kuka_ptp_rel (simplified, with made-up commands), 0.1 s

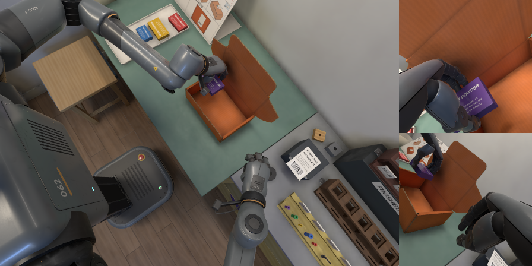R joints -2 88 -32 117 -28 3 97, 511 -245 944, 34 23 -91, 74 53 41, 7, tips 16 35 124, 24 58 125, 6 58 125, -14 59 121. L joints 57 49 -73 110 31 -72 81, 594 71 915, 0 0 -100, -100 -1 0, 54, tips 16 -9 124, 26 -79 124, 6 -80 124, -16 -80 121. Torso joints 679. Base. Camera 317 -180 1595, 18 16 -97, 82 -56 6

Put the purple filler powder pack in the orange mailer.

R: GRIP(6.7)
L: PTP_REL {A1 1.13, A2 -4.62, A3 -0.56, A4 -3.19, A5 -0.50, A6 -1.32, A7 0.82}
L: GRIP(39.9)
